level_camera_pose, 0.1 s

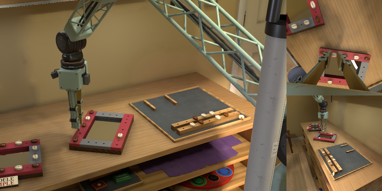R -261 812 1455, 0 100 0, 15 0 99, 25. Camera 1681, 0 43 90, 100 -1 0
R435703614500600500515500599025

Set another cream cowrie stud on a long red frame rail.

R436703614499600493519507598021
